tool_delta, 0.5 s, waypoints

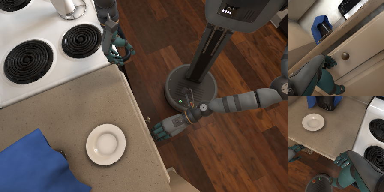R -96 556 352, 57 82 -7, -78 51 -36, 46, tips 15 16 125, 21 77 125, 4 77 126, -13 78 121, -28 80 109. L 38 786 114, -39 91 -17, 83 42 36, 71, tips 15 -4 124, 21 -89 126, 4 -91 125, -13 -90 122, -27 -90 109. Camera 845, -5 94 33, 100 5 0

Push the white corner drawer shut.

R500500500500500500501t500500500i500500500r500501500l500500500 L499480509500500500501t500500500i500499500m500497500r500500500l500499500
